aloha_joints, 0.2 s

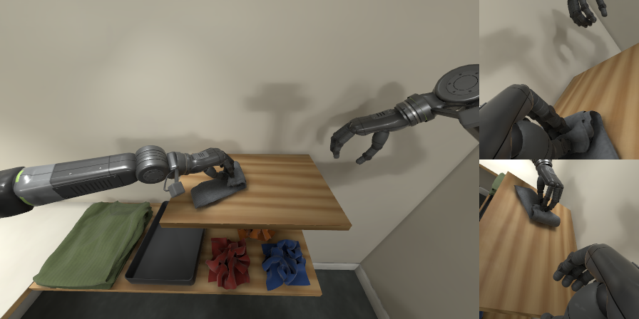R joints 89 65 -59 89 119 -86 -39, 444 -302 457, 5 12 -99, 34 93 13, 44, tips 15 17 125, 21 77 125, 4 76 126, -12 77 122, -28 79 109. L joints 96 52 -98 115 78 -17 15, 469 35 367, 28 -46 -84, -43 72 -54, 2, tips 13 -37 125, 21 -53 126, 4 -55 127, -13 -47 122, -28 -49 109. Torso joints 398. Base. Head 0 35. Camera 80 -1 706, 81 0 -58, 0 -100 0
[1.678, 0.905, -1.709, 2.014, 1.360, -0.291, 0.261, 0.02, 0.013, -0.037, 0.125, 0.021, -0.053, 0.126, 0.004, -0.055, 0.127, -0.013, -0.047, 0.122, -0.028, -0.049, 0.109, 1.552, 1.138, -1.027, 1.557, 2.083, -1.504, -0.683, 0.46, 0.015, 0.017, 0.125, 0.021, 0.077, 0.125, 0.004, 0.076, 0.126, -0.012, 0.077, 0.122, -0.028, 0.079, 0.109, 0.398, 0.000, 0.000, 0.000, 0.001, 0.618]

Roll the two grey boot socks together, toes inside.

[1.663, 0.912, -1.697, 2.026, 1.300, -0.296, 0.313, 0.00, 0.018, -0.062, 0.116, 0.020, -0.038, 0.120, 0.005, -0.046, 0.122, -0.013, -0.047, 0.122, -0.028, -0.049, 0.109, 1.552, 1.138, -1.028, 1.556, 2.083, -1.504, -0.683, 0.46, 0.015, 0.018, 0.125, 0.020, 0.076, 0.125, 0.004, 0.076, 0.126, -0.012, 0.077, 0.122, -0.027, 0.080, 0.109, 0.398, 0.000, 0.000, 0.000, 0.001, 0.618]
